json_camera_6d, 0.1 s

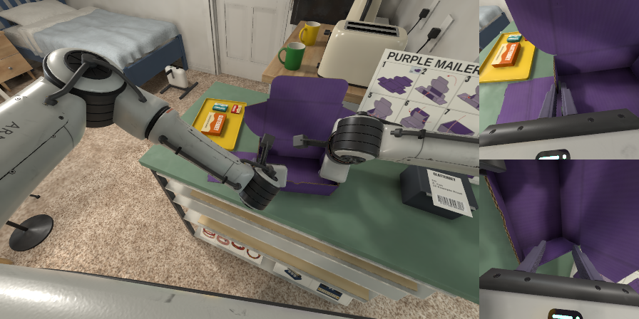R 251 1 552, 25 13 96, 30 -95 5, 67. L 58 9 603, 9 -17 98, 99 8 -8, 12. Base. Head 8 52. Camera 499, 0 -62 -79
{"right": {"position": [0.251, 0.001, 0.552], "rotation": [-0.918, -0.280, 0.282, 0.305, -0.951, 0.049], "gripper": 0.067}, "left": {"position": [0.058, 0.009, 0.603], "rotation": [0.065, -0.982, -0.175, 0.994, 0.080, -0.078], "gripper": 0.012}, "base": [0.000, 0.000, 0.000], "head": [0.131, 0.908]}

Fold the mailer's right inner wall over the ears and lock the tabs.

{"right": {"position": [0.267, 0.018, 0.571], "rotation": [-0.906, -0.273, 0.325, 0.318, -0.944, 0.093], "gripper": 0.065}, "left": {"position": [0.050, 0.022, 0.617], "rotation": [0.078, -0.989, -0.129, 0.995, 0.084, -0.047], "gripper": 0.014}, "base": [0.000, 0.000, 0.000], "head": [0.132, 0.908]}
